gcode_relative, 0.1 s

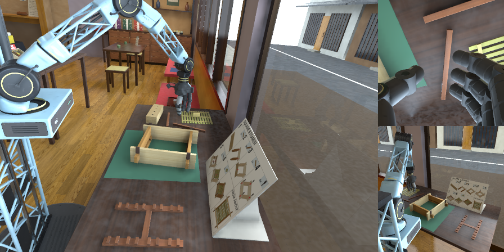R 755 318 128, 2 1 -100, 51 86 2, 41, tips 0 -39 176, 30 26 178, 0 25 178, -30 26 178. Camera 479 -937 663, 23 86 -45, 97 -21 9

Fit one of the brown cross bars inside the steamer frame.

G91 G1 X4.0 Y3.1 Z-10.0 A-0.2 B0.4 C-0.1 S30.7
